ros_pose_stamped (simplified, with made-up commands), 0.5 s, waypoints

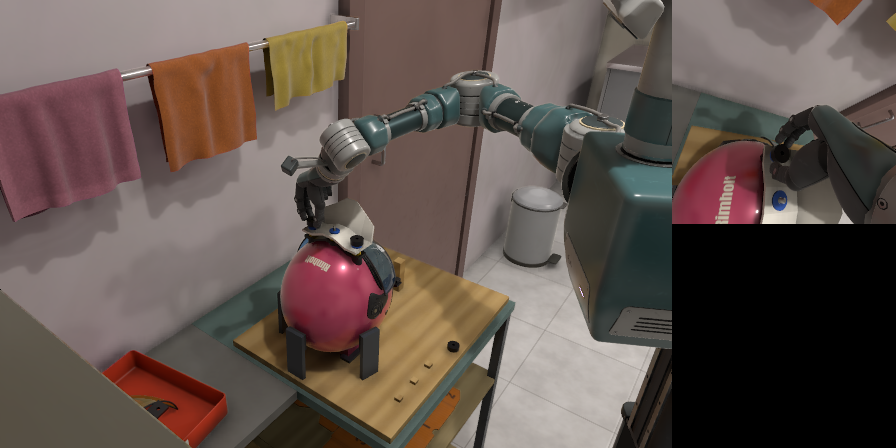R 537 -322 1088, 1 0 -100, 62 -78 0, 27, tips 15 26 124, 24 67 125, 7 69 126, -10 43 56, -22 42 51. Base. Camera 330 646 1639, 14 -86 -50, -99 -16 0
pose: {position: {x: 0.5365, y: -0.3221, z: 1.0876}, orientation: {x: -0.944, y: -0.331, z: -0.003, w: 0.001}}
gripper: {position: 0.0272}
thumb: {thumb_x: 0.0151, thumb_y: 0.0258, thumb_z: 0.1239}
index: {index_x: 0.0241, index_y: 0.0672, index_z: 0.1251}
middle: {middle_x: 0.0068, middle_y: 0.0689, middle_z: 0.1258}
ring: {ring_x: -0.0097, ring_y: 0.0432, ring_z: 0.0558}
little: {little_x: -0.0218, little_y: 0.0417, little_z: 0.0511}
base: {forward: 0.0000, left: 0.0000, turn_left: 0.000}

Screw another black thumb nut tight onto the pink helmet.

pose: {position: {x: 0.5331, y: -0.3242, z: 1.0873}, orientation: {x: -0.676, y: -0.737, z: -0.002, w: -0.001}}
gripper: {position: 0.0308}
thumb: {thumb_x: 0.0151, thumb_y: 0.0244, thumb_z: 0.1239}
index: {index_x: 0.0241, index_y: 0.0694, index_z: 0.1251}
middle: {middle_x: 0.0067, middle_y: 0.0707, middle_z: 0.1249}
ring: {ring_x: -0.0097, ring_y: 0.0409, ring_z: 0.0600}
little: {little_x: -0.0208, little_y: 0.0396, little_z: 0.0554}
